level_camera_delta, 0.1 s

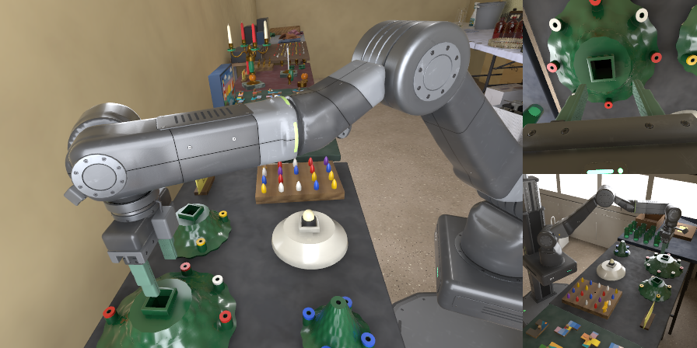R -191 349 327, 1 100 0, 11 0 99, 63. Base. Camera 478, -5 50 86, 100 9 0

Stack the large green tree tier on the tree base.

R486518491500499501500 B500500500
